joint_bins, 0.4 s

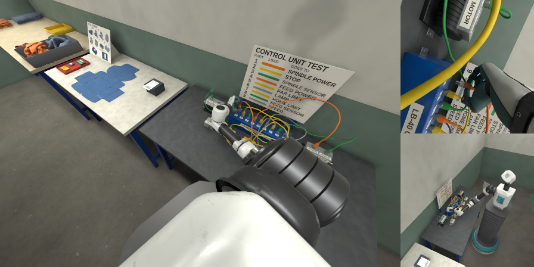R joints 5 31 71 -46 -69 20, 359 -639 138, -47 -81 -35, 86 -50 1, 3, tips 17 34 106, 18 59 107, 7 46 62, -10 43 56, -22 42 51. Torso joints 438. Base. Head -39 55. Camera 47 -51 730, 44 -36 -82, -63 -77 0

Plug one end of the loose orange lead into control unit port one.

129 127 125 126 130 130 0 129 130 128 128 127 128 128 128 128 128 128 128 128 128 128 128 128 128 128 128 128
